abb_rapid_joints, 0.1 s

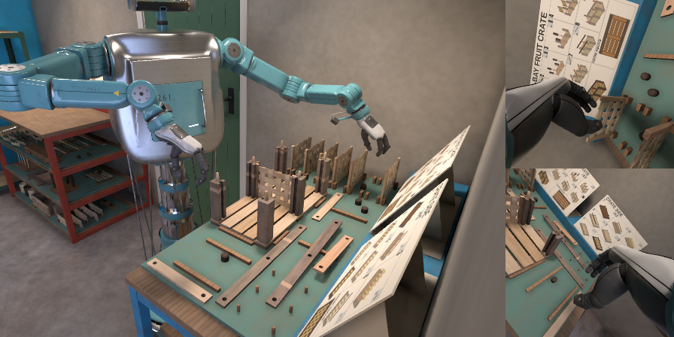R joints 88 43 -92 112 60 -57 42, 478 -101 280, 0 0 -100, 82 58 0, 50, tips 15 14 125, 21 79 126, 4 79 126. L joints 23 58 -9 83 33 -67 0, 480 607 215, -11 42 -90, -99 -12 7, 26, tips 15 -26 124, 24 -67 125, 7 -67 125. Torso joints 420. Base. Camera 1197 -357 655, -77 48 -43, 52 86 2
T_ROB_R: MoveAbsJ [87.8,42.9,-92.3,112.2,60.5,-56.6,42.4], vmax, fine, tool0;
T_ROB_R: g_MoveTo 50.0;
T_ROB_R: Set_thumb [15.1,14.0,124.7];
T_ROB_R: Set_index [20.9,78.9,125.6];
T_ROB_R: Set_middle [4.5,79.0,125.8];
T_ROB_L: MoveAbsJ [22.7,58.3,-8.6,83.2,32.9,-66.7,-0.4], vmax, fine, tool0;
T_ROB_L: g_MoveTo 26.0;
T_ROB_L: Set_thumb [14.8,-26.4,124.4];
T_ROB_L: Set_index [24.1,-67.2,125.3];
T_ROB_L: Set_middle [6.6,-67.5,125.0];
Set_torso [420.1];
Set_base [0.0,0.0,0.0];

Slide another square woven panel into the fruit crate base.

T_ROB_R: MoveAbsJ [87.8,42.9,-92.3,112.2,60.5,-56.5,42.3], vmax, fine, tool0;
T_ROB_R: g_MoveTo 49.8;
T_ROB_R: Set_thumb [14.9,14.2,124.7];
T_ROB_R: Set_index [20.9,79.1,125.6];
T_ROB_R: Set_middle [4.5,79.0,125.7];
T_ROB_L: MoveAbsJ [31.2,54.0,-12.1,70.9,23.2,-64.5,2.3], vmax, fine, tool0;
T_ROB_L: g_MoveTo 26.1;
T_ROB_L: Set_thumb [14.8,-26.7,124.4];
T_ROB_L: Set_index [24.0,-66.6,125.3];
T_ROB_L: Set_middle [6.5,-67.0,125.0];
Set_base [0.0,-0.1,0.0];
